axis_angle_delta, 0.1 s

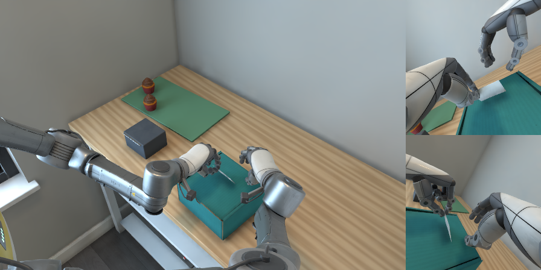R 731 -10 173, 9 51 -85, 43 75 50, 40, tips 14 23 134, 25 79 135, 6 78 135, -12 79 131. L 676 67 153, 54 8 -84, -81 -24 -54, 0, tips 17 -43 133, 19 -53 133, 7 -48 68, -11 -47 60. Base. Camera 244 -537 966, 40 62 -67, 82 -57 -3

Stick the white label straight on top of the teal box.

right position: -0.6 1.3 -0.5; gripper: 4.0; thumb: 0.0 -0.1 0.0; index: 0.0 -0.1 0.0; middle: 0.0 0.0 0.0; ring: 0.0 0.0 0.0
left position: -0.6 -0.1 -1.0; rotation: 0.90 -0.44 0.01 0.1; thumb: 0.1 -2.2 -0.9; index: 0.4 2.2 -1.2; middle: 0.0 0.0 0.1; ring: 0.0 0.0 0.0
base: 0.0 0.0 0.0
